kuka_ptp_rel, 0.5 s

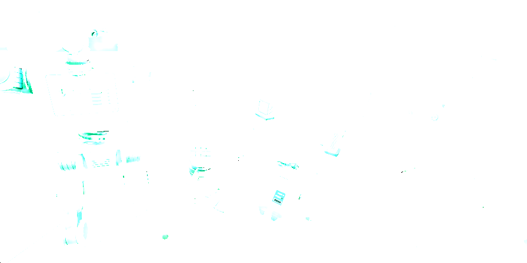R joints 124 5 -94 92 -56 88 -95, 341 28 1101, 0 0 -100, 0 -100 0, 94. L joints 80 33 -79 56 -101 90 -23, 581 313 886, 0 2 -100, 71 71 2, 32. Torso joints 362. Camera 1081 142 1381, -86 27 -43, 28 96 3

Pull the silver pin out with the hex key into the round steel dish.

R: PTP_REL {A1 -0.04, A2 0.07, A3 -0.01, A4 0.03, A5 -0.02, A6 -0.01, A7 -0.04}
L: PTP_REL {A1 -1.36, A2 8.03, A3 0.58, A4 6.71, A5 0.94, A6 -0.12, A7 -2.22}
